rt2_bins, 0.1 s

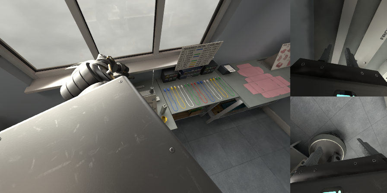R 59 -401 654, 0 0 -100, -71 -71 1, 110. L 306 700 783, 2 6 -100, -34 -94 -7, 42. Base. Head 55 57. Camera 91 58 1610, 32 45 -83, 82 -58 0

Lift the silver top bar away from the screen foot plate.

0 128 128 128 128 128 128 0 128 128 126 128 128 128 157 128 128 128 128 128
